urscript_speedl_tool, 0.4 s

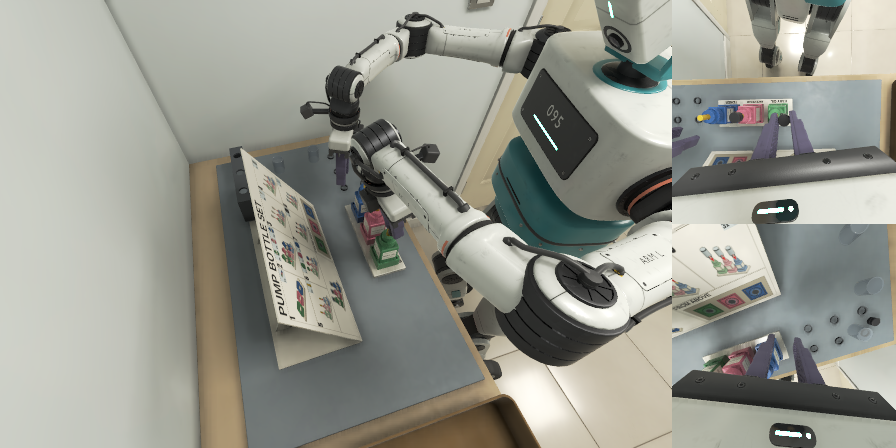R 9 618 616, -2 100 0, 19 0 98, 35. L 119 565 402, 25 96 10, 40 0 -92, 21. Base. Camera 754, -1 81 59, 100 1 0

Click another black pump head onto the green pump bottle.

speedl(in_tool([0.017, 0.017, 0.045, 0.00, -0.05, 0.00]), a=5) # right
rq_move(185) # right
speedl(in_tool([0.007, -0.050, 0.010, -0.08, 0.00, 0.29]), a=5) # left
rq_move(235) # left
set_base([0.000, 0.000, 0.000])
